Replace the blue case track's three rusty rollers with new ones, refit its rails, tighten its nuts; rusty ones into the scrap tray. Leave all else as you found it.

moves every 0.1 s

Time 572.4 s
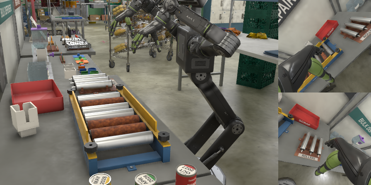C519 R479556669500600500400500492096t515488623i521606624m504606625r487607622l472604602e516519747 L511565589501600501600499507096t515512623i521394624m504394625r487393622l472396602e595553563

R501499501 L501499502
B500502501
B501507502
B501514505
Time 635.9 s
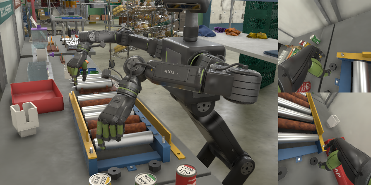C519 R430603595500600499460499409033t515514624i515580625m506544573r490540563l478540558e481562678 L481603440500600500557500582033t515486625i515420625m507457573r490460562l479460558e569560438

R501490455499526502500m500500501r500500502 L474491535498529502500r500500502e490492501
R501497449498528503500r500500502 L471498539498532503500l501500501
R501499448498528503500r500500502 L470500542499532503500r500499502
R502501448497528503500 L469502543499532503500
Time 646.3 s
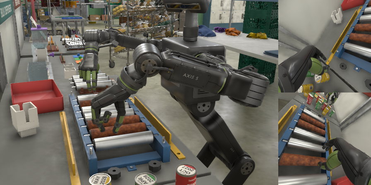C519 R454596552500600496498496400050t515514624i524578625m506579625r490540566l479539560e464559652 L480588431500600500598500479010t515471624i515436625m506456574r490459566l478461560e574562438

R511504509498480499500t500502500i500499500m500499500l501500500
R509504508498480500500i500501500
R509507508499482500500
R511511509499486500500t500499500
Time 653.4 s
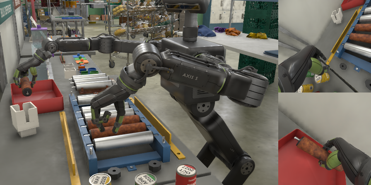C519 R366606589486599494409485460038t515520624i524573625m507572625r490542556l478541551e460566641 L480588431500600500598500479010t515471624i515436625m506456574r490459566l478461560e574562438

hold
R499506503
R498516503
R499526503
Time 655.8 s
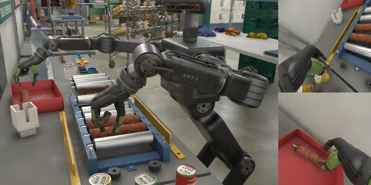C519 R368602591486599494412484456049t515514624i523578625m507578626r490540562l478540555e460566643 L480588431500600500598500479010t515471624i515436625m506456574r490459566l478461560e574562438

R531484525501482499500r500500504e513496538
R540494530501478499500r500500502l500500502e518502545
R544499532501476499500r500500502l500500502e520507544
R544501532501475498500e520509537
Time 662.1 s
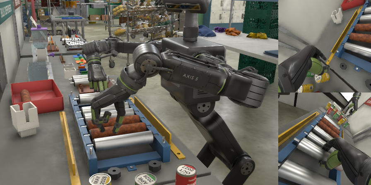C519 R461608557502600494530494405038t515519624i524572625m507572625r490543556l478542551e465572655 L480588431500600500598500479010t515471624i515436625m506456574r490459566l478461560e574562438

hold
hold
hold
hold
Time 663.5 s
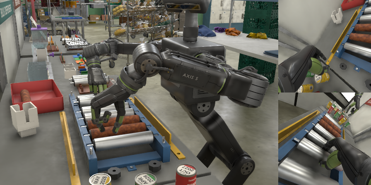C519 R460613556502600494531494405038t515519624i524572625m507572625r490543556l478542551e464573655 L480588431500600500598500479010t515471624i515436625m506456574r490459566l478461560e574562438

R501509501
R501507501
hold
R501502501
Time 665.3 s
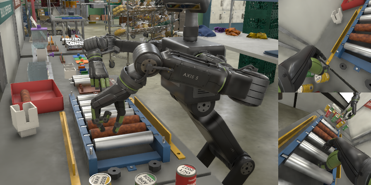C519 R465602542502600494531494405049t515514625i524578625m507578625r490540561l479539556e460567641 L480588431500600500598500479010t515471624i515436625m506456574r490459566l478461560e574561438

R517502448r500499503l500500502
R518501450m499500500l500500502e496493450
R518501450r500500502e500492448
R517503451r500501501 Le498497500
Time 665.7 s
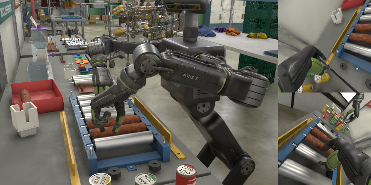C519 R471603522502600495531494405049t515514625i524578625m506578625r490539564l479539559e457564619 L480588431500600500598500479010t515471624i515436625m506456574r490459566l478461560e574562438

R516507454r500501501
R511518469r500501501
R506532486
R502529497
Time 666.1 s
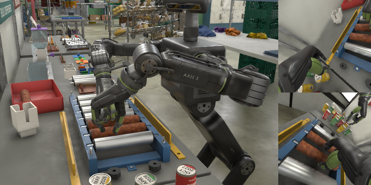C519 R477611504502600495531494405049t515515625i524578625m506578625r490540566l479539559e459567605 L480588431500600500598500479010t515471624i515436625m506456574r490459566l478461560e574561438

R501520502
R501510502
hold
R501499501
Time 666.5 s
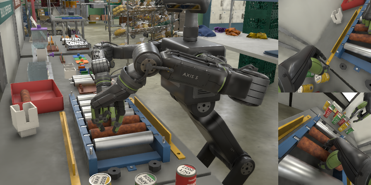C519 R477617504502600494531494405049t515515625i524578625m506578625r490540566l479539559e459571605 L480588431500600500598500479010t515471624i515436625m506456574r490459566l478461560e574561438

hold
Rt500505500i500495500m500495500
hold
Rt500506499i500495500
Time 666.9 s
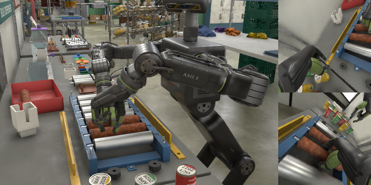C519 R477617504502600494531494405042t515518625i524575625m506575625r490540566l479539559e459571605 L480588431500600500598500479010t515471624i515436625m506456574r490459566l478461560e574561438

Rt500505500i500495500m500501500
Rt500505499i500498500m500498500
Rt500513498i499494499m500494499r500500498l500500498
Rt501521495i499490498m500490497r500500497l501500497
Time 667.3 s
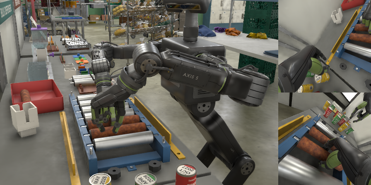C519 R477617504502600494531494405040t515519625i524574626m506574625r490540566l478539559e459571605 L480588431500600500598500479010t515471624i515436625m506456574r490459566l478461560e574561438

Rt501521495i499489498m500490497
R500497501t502522495i499488498m500489497r500500497l501501498
R500490501i499488497r500500497l500500498
R501480501l500500498
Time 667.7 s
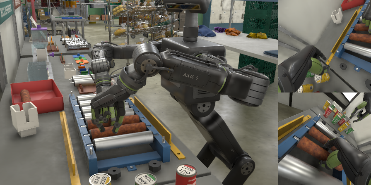C519 R476616504502600494531494405038t515520624i524573626m506573625r491540562l479540556e459570605 L480588431500600500598500479010t515471624i515436625m506456574r490459566l478461560e574561438

R501467501r499500497l500500498
R500458504500501500500
R494457513500504500500r500501497l500501498e500475510
R487465526500507500500e498477524
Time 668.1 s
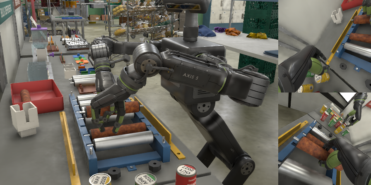C519 R476603505502600494530494405038t515520624i524573625m506573625r490540559l479540554e459562607 L480588431500600500598500479010t515471624i515436625m506456574r490459566l478461560e574561438

R478479541500512500500
R472491551500515500500r500501498l500501498
R470497556500516500500
R470496556501516500500e505498554
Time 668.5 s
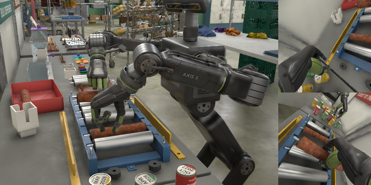C519 R464596526501600493508493401038t515520624i524573625m506573625r490541556l478541551e458559629 L480588431500600500598500479010t515471624i515436625m506456574r490459566l478461560e574561438

R471496554501516500500r499502499e509497551
R471497554501516500500e513498551
R470497555500517500500e516501549
R468497554500517500500e518502545
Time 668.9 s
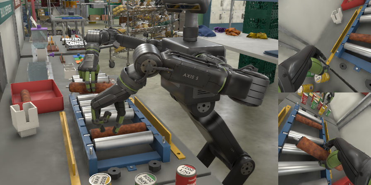C519 R451595549499600494484494402038t515520624i524573625m506573625r490543556l478542551e464559652 L480588431500600500598500479010t515471624i515436625m506456574r490459566l478461560e574561438

R464498552501518500500
R461499548501518500500
R456499543501519500500
R453500539501520500500
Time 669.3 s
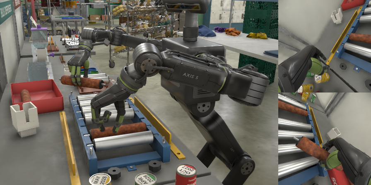C519 R434595570498600495458494410038t515520624i524573625m506573625r490543556l478542551e471560666 L480588431500600500598500479010t515471624i515436625m506456574r490459566l478461560e574561438

R450502535500521500500e506500509
R447502531500522501500
R445502526501522501500
R443503522501521500500
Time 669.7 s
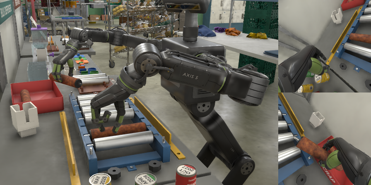C519 R414596583497600495434494425038t515520624i524573625m506573625r490543556l478542551e472561667 L480588431500600500598500479010t515471624i515436625m506456574r490459566l478461560e574561438

R442504520501521501500
R443505519500522501500e486498476
R448506517500520501500t503523495i498489498e487499475
R457507514501517501500e487501474
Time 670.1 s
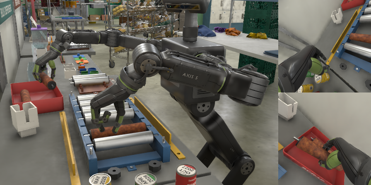C519 R387600593496600497412495452038t515520625i524573625m506573625r490543556l478542551e466561658 L480588431500600500598500479010t515471624i515436625m506456574r490459566l478461560e574561438

R475512508501510501500e492504483
R491515502e497506493
R500510500
hold
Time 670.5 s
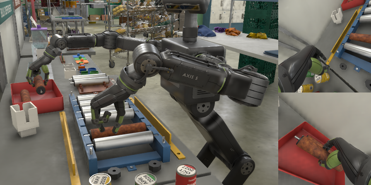C519 R380606595496600498408496460038t517520625i524573625m506573625r490543556l478542551e464563654 L480588431500600500598500479010t515471624i515436625m506456574r490459566l478461560e574561438

hold
hold
hold
R501498500t501522494i499488497
R501498500
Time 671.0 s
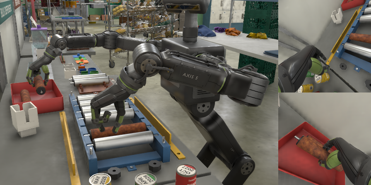C519 R380606595495600498408495460038t517520625i524573625m506573625r490543556l478542551e464563654 L480588431500600500598500479010t515471624i515436625m506456574r490459566l478461560e574561438

R502498499
hold
hold
hold
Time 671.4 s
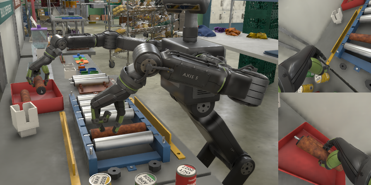C519 R380606594495600498408495460038t516520625i524573625m506573625r490543556l478542551e464563653 L480588431500600500598500479010t515471624i515436625m506456574r490459566l478461560e574561438

R501506504
R501516505499499500500
R501527505
R501531502
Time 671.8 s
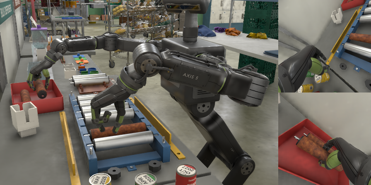C519 R380613595495600498409495459038t516520625i524573625m506573625r490543556l478542551e464566655 L480588431500600500598500479010t515471624i515436625m506456574r490459566l478461560e574561438

R500528501
R499519499
R495508497500500501500t500522495
R491501495
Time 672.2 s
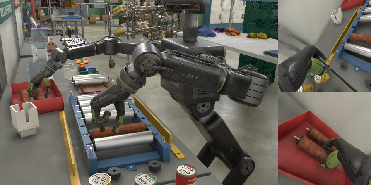C519 R379622595495600498409495459038t516520625i524573625m506573625r490543556l478542551e464571653 L480588431500600500598500479010t515471624i515436625m506456574r490459566l478461560e574561438

R489498495
R488499495
R487498495e493499480
R488498495
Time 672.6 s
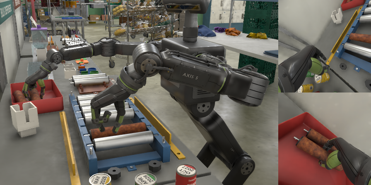C519 R373623592495600498409495459038t515520625i524573625m506573625r490543556l478542551e461571646 L480588431500600500598500479010t515471624i515436625m506456574r490459566l478461560e574561438

R490498496
R492500496
hold
R499498500
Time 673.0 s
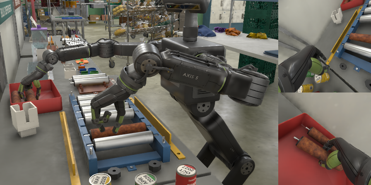C519 R369623590495600498409495459038t515520625i524573625m506573625r490543556l478542551e459572640 L480588431500600500598500479010t515471624i515436625m506456574r490459566l478461560e574561438

hold
hold
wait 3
R502498502
hold
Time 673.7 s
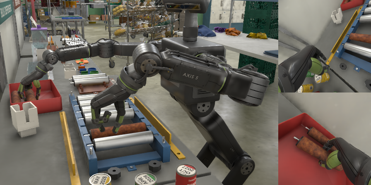C519 R369623591495600498409494459038t515520625i524573625m506573625r490543556l478542551e459572641 L480588431500600500598500479010t515471624i515436625m506456574r490459566l478461560e574561438

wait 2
Rt501512498i500494499m500495498
Rt501500500i500499500m500499500
R501496501t500498500i500502500m500502500
R501494501t500496500i500504500m500504500
R501486501t500496500i500505500m500505500
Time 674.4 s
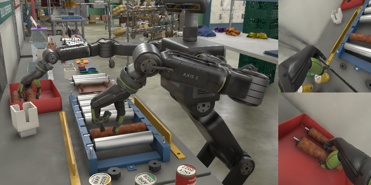C519 R369622591495600498409494459043t515517625i524575625m506575625r490543556l478542551e459571641 L480588431500600500598500479010t515471624i515436625m506456574r490459566l478461560e574561438

R501477501
R501463501i500501500r500498504l500499504
R503455503500499500500t500500499l500499503
R510459511500494500500r500498507l501498506
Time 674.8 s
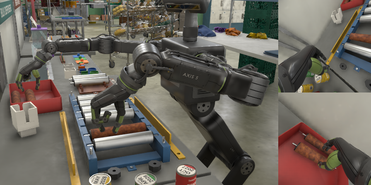C519 R369608591495600497409494459049t515514625i524578625m506579625r490541559l478541553e460566641 L480588431500600500598500479010t515471624i515436625m506456574r490459566l478461560e574561438

R519471521500488499500i500501500r500500504l500500503e508489525
R528485532500482499500r500500503l500500503e514496539
R535495539499478500500r500500502l500500502
R537500541499476500500r500500502
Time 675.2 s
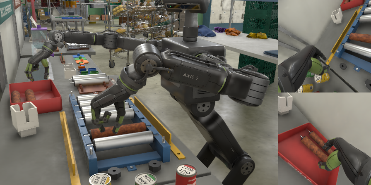C519 R380600603495600497421494438049t516515624i524579625m506579625r490541563l478540557e466564657 L480588431500600500598500479010t515471624i515436625m506456574r490459566l478461560e574561438

R538500541499475499500r500500502
R538500540500475499500r500500502l501500501
R537500541500475499500
R537500540499475499500r500499501
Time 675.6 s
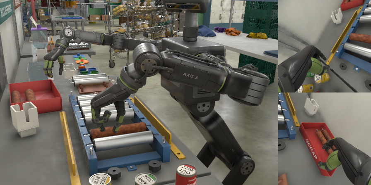C519 R394600618496600496445494417049t516515624i524579625m506579625r490541565l478540558e475568672 L480588432500600500598500479010t515471624i515436625m506456574r490459566l478461560e574561438

R538500540499475499500l500499501e519502521
R538500541499475499500e519499519
R537499541500476499500
R537499541500476499500
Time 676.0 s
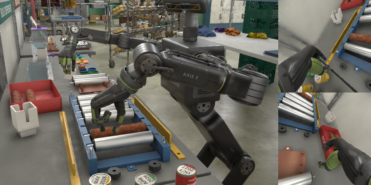C519 R412600637498600494482494402049t516515624i524579625m506579625r490540566l478539560e484568681 L480588432500600500598500479010t515471624i515436625m506456574r490459566l478461560e574561438

R537500540500475499500
R537500540500475499500
R535502538500476499500
R529509531500481499500
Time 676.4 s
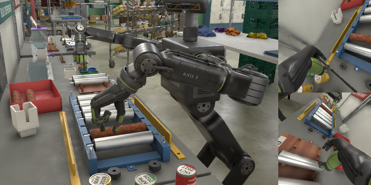C519 R427600653500600494518494402049t516515624i524579625m506579625r490540566l478539560e491569686 L480588432500600500598500479010t515471624i515436625m506456574r490459566l478461560e574561438

R522516523500486499500
R513521513500492499500
R506520505
R502512501
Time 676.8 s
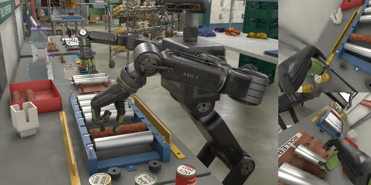C519 R433608660502600494531494405049t516515624i524579625m506579625r490540566l478539560e494571689 L480588432500600500598500479010t515471624i515436625m506456574r490459566l478461560e574561438

hold
R501500500
hold
hold
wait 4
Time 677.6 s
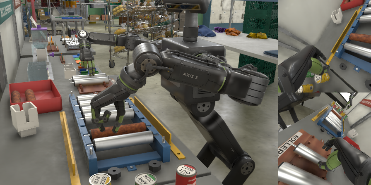C519 R433610660502600494531494405049t516515624i524579625m506579625r490540566l478539560e494571689 L480588432500600500598500479010t515471624i515436625m506456574r490459566l478461560e574561438

R501507500
R502515501
R502521502
R502522502
